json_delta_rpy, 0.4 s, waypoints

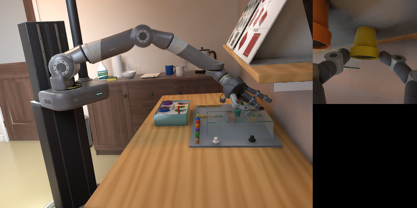R 738 506 62, 75 -15 -64, 18 98 -3, 47, tips 0 -37 176, 30 113 166, 0 33 178, -30 111 167. Base. Camera 1184 -564 422, -67 69 -26, 73 68 -9

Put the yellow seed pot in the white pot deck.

{"arm": {"position": {"x": -11.8, "y": -2.2, "z": 42.3}, "grip": 0.22, "thumb": {"thumb_x": 0.0, "thumb_y": 3.7, "thumb_z": -0.8}, "index": {"index_x": 0.0, "index_y": -1.8, "index_z": 1.1}, "middle": {"middle_x": 0.0, "middle_y": -5.0, "middle_z": -1.6}, "ring": {"ring_x": 0.0, "ring_y": -3.0, "ring_z": 2.0}}}
